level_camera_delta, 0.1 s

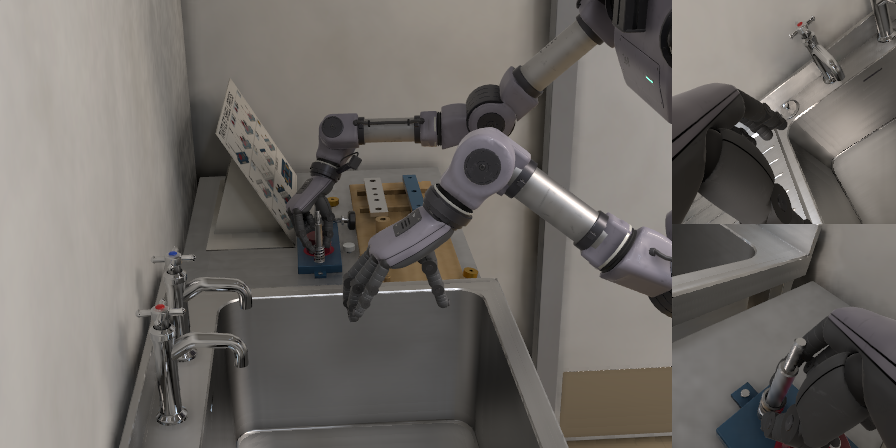R -65 869 1892, 19 94 -29, -89 4 -46, 12, tips 15 26 124, 22 62 126, 5 45 63, -12 43 56, -28 40 51. L 63 630 1188, 0 100 0, 100 0 4, 96, tips 15 12 123, 26 -105 124, 5 -106 125, -16 -106 122, -40 -102 103. Base. Camera 923, -1 40 92, 100 3 0

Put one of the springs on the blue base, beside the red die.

R500485500500500500507t500494500i501508500m500499503r500499503l500499502 L500500500 B500500500
